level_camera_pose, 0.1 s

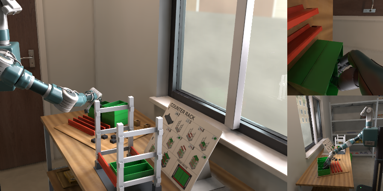R -261 700 1954, 53 64 55, -72 0 69, 0, tips 15 40 124, 24 54 126, 6 54 125, -10 40 63, -21 39 57. Base. Camera 776, 1 30 95, 100 -2 0
R435675739553564555428500569000t500500500i500500500m500500500r500500500l500500500 B500500500

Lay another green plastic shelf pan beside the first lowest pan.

R435673739t501516494i498490496m500492496r500500498l501501497
